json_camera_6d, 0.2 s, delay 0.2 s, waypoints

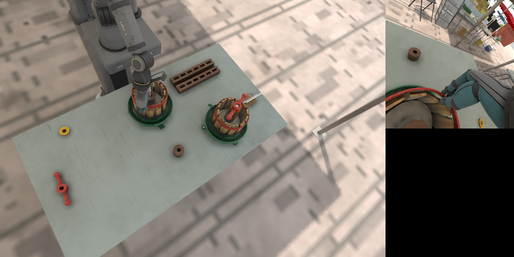R -200 -91 910, -9 20 98, -20 96 -22, 3, tips 13 29 105, 20 43 106, 5 44 106. Base. Camera 1775, 13 -38 -92
{"arm": {"position": [-0.200, -0.091, 0.910], "rotation": [0.975, 0.218, 0.050, -0.202, 0.955, -0.215], "gripper": 0.003, "thumb": [0.013, 0.029, 0.105], "index": [0.020, 0.043, 0.106], "middle": [0.005, 0.044, 0.106]}, "base": [0.000, 0.000, 0.000]}

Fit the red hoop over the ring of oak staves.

{"arm": {"position": [-0.200, -0.090, 0.911], "rotation": [0.975, 0.217, 0.051, -0.202, 0.956, -0.214], "gripper": 0.020, "thumb": [0.013, 0.021, 0.104], "index": [0.020, 0.054, 0.106], "middle": [0.005, 0.055, 0.106]}, "base": [0.000, 0.000, 0.000]}
